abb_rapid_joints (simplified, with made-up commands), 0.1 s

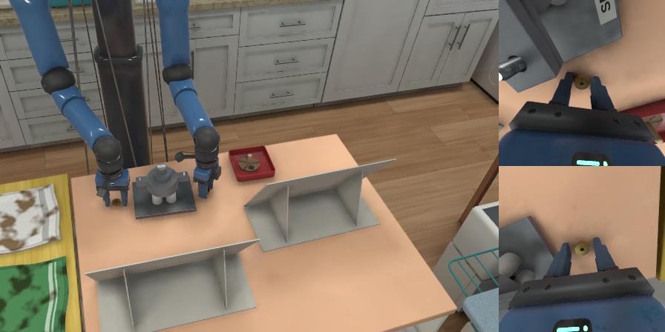R joints -33 14 73 0 -88 -146, 448 26 875, 0 -1 -100, 0 -100 1, 44. L joints 17 -2 94 0 -91 48, 405 312 875, 0 0 -100, -90 43 0, 37. Torso joints 828. Base. Camera 1489 264 2040, -71 12 -69, 10 99 8
T_ROB_R: MoveAbsJ [-33.4,14.2,73.3,-0.3,-87.6,-146.4], v10, fine, tool0;
T_ROB_R: g_MoveTo 43.7;
T_ROB_L: MoveAbsJ [16.5,-2.4,93.8,0.0,-91.5,48.2], v10, fine, tool0;
T_ROB_L: g_MoveTo 36.6;
Set_torso [828.2];
Set_base [0.0,0.0,0.0];

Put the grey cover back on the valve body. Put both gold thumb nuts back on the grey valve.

T_ROB_R: MoveAbsJ [-33.4,14.1,73.3,-0.3,-87.6,-146.4], v10, fine, tool0;
T_ROB_R: g_MoveTo 7.2;
T_ROB_L: MoveAbsJ [16.5,-2.4,93.7,0.0,-91.4,48.3], v10, fine, tool0;
T_ROB_L: g_MoveTo 3.6;
Set_base [0.1,-0.2,0.0];
